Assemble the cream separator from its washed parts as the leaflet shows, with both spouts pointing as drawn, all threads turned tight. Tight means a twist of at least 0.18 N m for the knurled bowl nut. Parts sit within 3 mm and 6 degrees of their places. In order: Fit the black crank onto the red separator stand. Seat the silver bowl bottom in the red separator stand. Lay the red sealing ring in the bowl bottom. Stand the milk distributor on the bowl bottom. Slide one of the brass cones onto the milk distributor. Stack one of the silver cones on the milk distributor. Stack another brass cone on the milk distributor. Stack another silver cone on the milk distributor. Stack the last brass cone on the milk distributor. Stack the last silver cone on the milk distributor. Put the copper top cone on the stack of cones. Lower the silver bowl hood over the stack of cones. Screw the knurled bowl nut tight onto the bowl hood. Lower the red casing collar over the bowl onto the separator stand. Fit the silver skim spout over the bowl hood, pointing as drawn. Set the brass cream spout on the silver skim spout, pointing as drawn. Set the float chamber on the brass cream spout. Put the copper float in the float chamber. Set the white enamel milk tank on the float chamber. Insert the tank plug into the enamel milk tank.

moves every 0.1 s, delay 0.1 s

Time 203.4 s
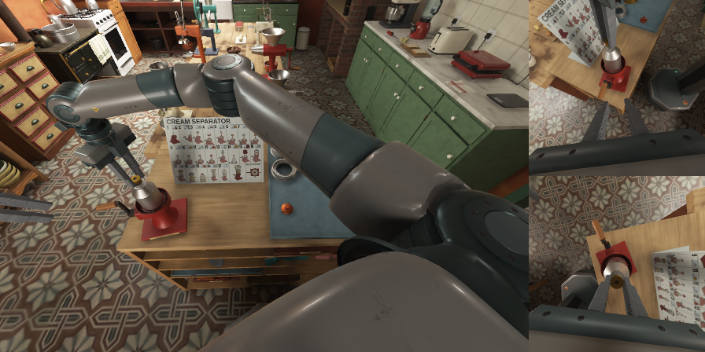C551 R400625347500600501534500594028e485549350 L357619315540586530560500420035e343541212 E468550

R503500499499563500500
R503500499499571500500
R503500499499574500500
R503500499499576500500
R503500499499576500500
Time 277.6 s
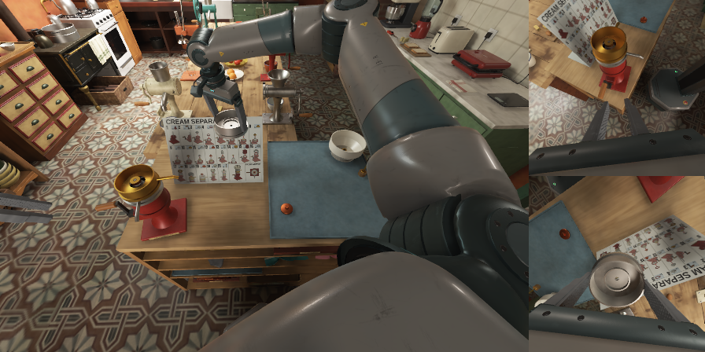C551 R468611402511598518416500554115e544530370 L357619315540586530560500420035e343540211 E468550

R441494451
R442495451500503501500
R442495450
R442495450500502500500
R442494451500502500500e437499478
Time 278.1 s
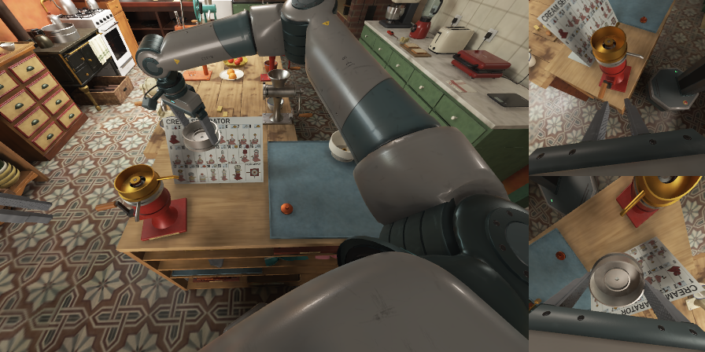C551 R442610382512598517418500557115e519528365 L357619315540586530560500420035e343540211 E468550

R442494451500502500500e436499474
R442494451500502501500
R442494451500502501500
R442494451500502501500
R442494451500502501500
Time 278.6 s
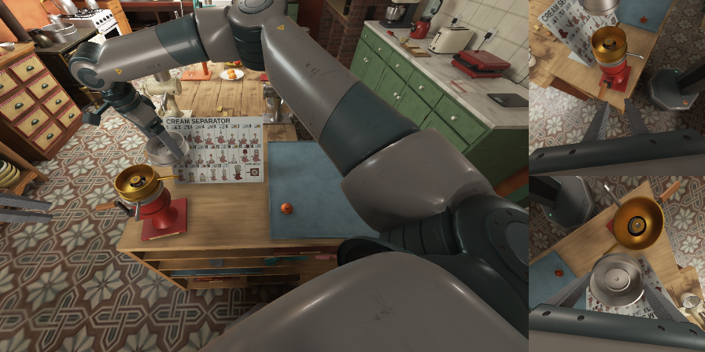C551 R422608365512598517419500559115e501527357 L357618315540586530560500420035e343540211 E468550

R443496452500502500500
R451502458500502500500
R461509466
R476513478501501501500
R488513488
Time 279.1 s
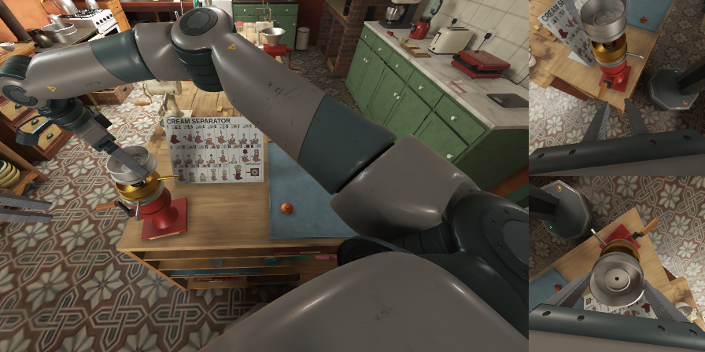C551 R402609349513598516421501561115e480530343 L357618315540586530560500420035e343540212 E468550

R497510495
R500506498
hold
hold
R502499499
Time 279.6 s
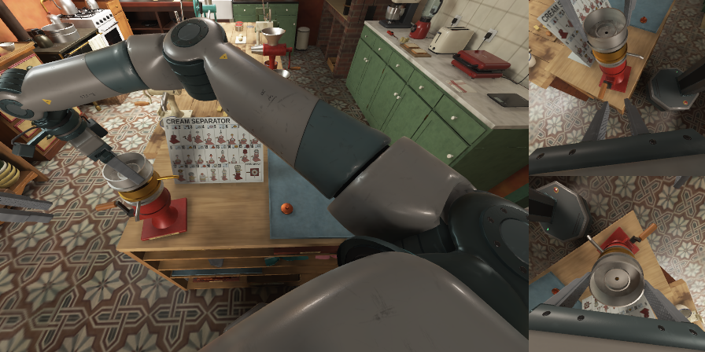C551 R399613347512598517421499561115e476533340 L357618315540586530560500420035e343540212 E468550

hold
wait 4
R503498500
hold
hold
hold
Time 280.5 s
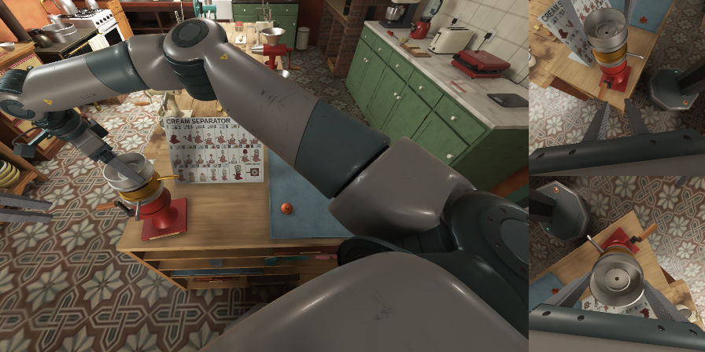C551 R400613347512598517421499561115e476533340 L357618315540586530560500420035e343540212 E468550

hold
R503503499
R503507499
R503511498
R502511499
R502509499
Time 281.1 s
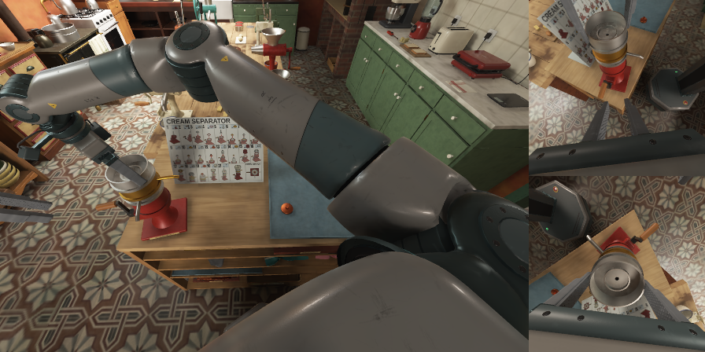C551 R400616347512598517421500562115e476535341 L357618315540586530560500420035e343540212 E468550

hold
R502502499
hold
hold
hold
R502499500500500500513
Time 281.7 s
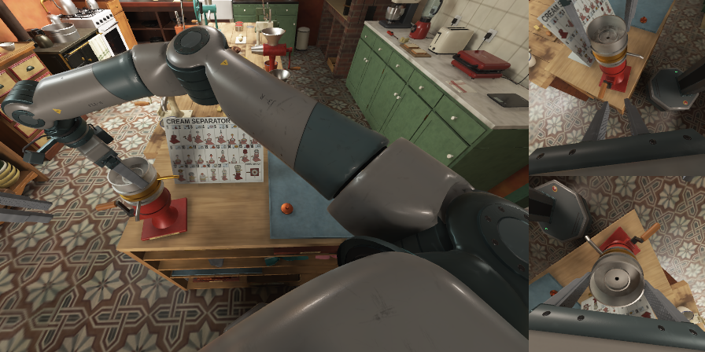C551 R400618347512598517421499561115e476536341 L357618315540586530560500420035e343540212 E468550

hold
hold
hold
R502493499
R502480499
R504466500
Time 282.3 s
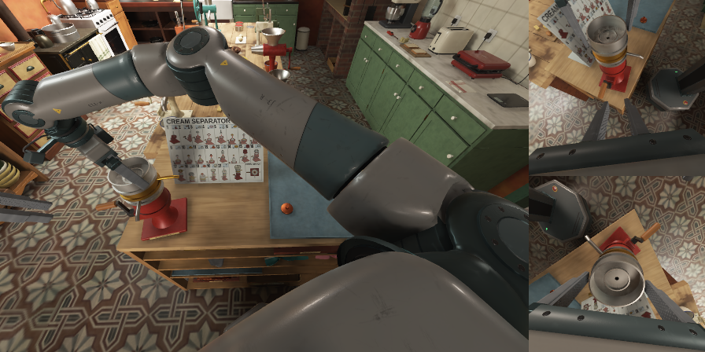C551 R400617347513598517421500561128e476535341 L357618315540586530560500420035e343540212 E468550

R510454503
R522458508499500500460
R538472514498500501460
R552491521498500501460
R563506525497501502460
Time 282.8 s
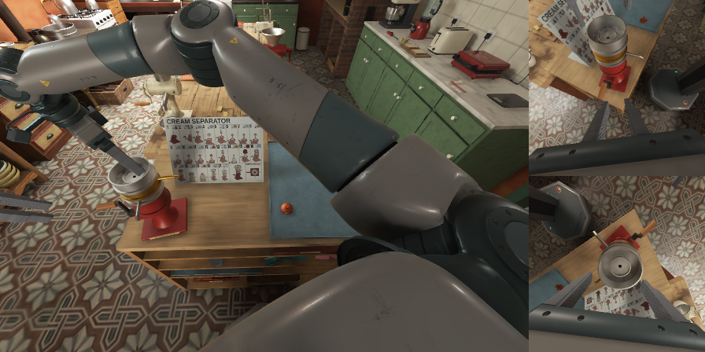C551 R405604349512598516421499561098e482527344 L358618315540586530560500420035e343540212 E468550

R567515526497500502460
R569520523497500502475
R569524519497500501500
R569527515497500501500
R569530511497500502500
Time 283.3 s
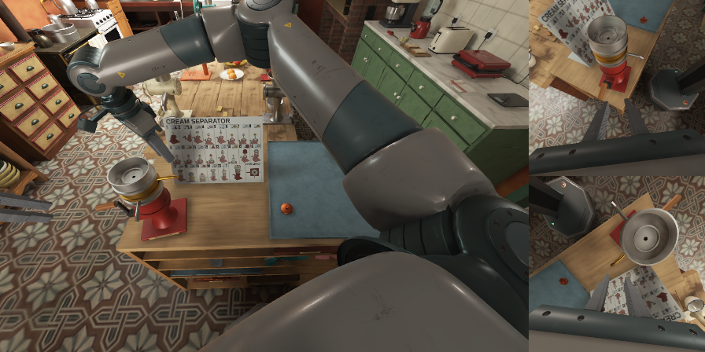C551 R428609359509599513421499561034e506527360 L357618315540586530560500420035e343540211 E468550

R569534506497500502500e563516523
R568537502e560518519
R567539499497500501500e557518515
R565540497497500501500
R565540495497500502500
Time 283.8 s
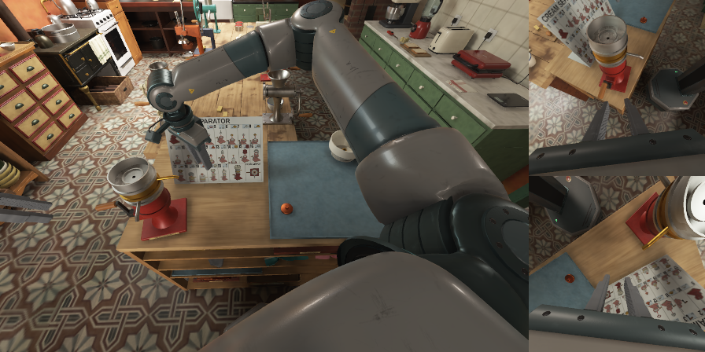C551 R454623362507599510421499561034e530533369 L357618315540586530560500420035e343540211 E468550

R565541495497500502500
R565540495497500502500
R565541495497501502500
R565541495e557525498
R565541495497500501500e557523495
